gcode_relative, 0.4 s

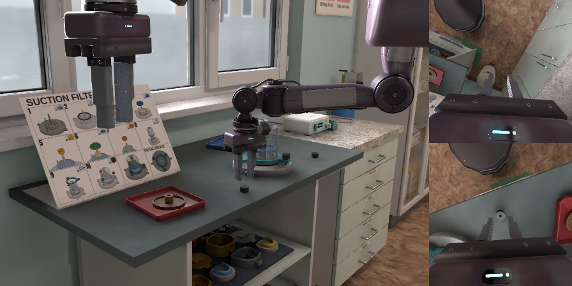R 431 -152 53, 0 0 -100, 57 83 0, 32. L 400 496 334, 0 0 -100, 0 100 0, 30. Base. Camera 92 948 438, 35 -90 -25, -93 -37 1

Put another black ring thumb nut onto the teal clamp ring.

T1 G91 G1 X-0.9 Y0.2 Z-8.2 A0.1 B-0.4 C0.1 S35.7
